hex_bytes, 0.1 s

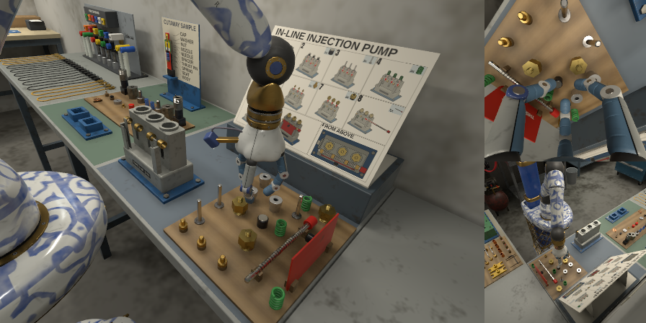R 49 343 431, 0 100 0, 41 0 91, 34, tips 0 -25 147, 21 13 147, -22 13 147. Base. Camera 1237, 4 54 84, 100 -7 0

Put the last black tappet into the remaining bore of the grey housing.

79C7EA87C7F98047BCC27800800800800800800800800800800800800
